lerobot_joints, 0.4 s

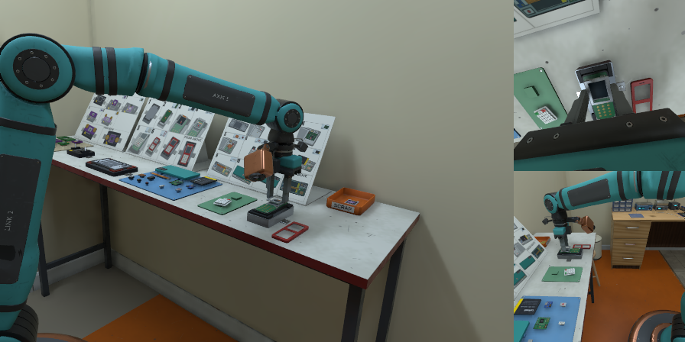R joints -12 8 96 0 75 153, 721 139 58, 1 0 -100, 63 -78 0, 40. Base. Camera 411 -744 392, 26 93 -27, 97 -25 6
{"j1.pos": -11.8, "j2.pos": 8.2, "j3.pos": 96.0, "j4.pos": 0.0, "j5.pos": 75.3, "j6.pos": 152.7, "grip.pos": 37, "forward.pos": 0.0, "left.pos": 0.0, "turn_left.pos": 0.0}

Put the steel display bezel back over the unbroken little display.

{"j1.pos": -12.0, "j2.pos": 8.2, "j3.pos": 96.5, "j4.pos": 0.2, "j5.pos": 75.0, "j6.pos": 152.8, "grip.pos": 27, "forward.pos": 0.1, "left.pos": 0.1, "turn_left.pos": 0.0}
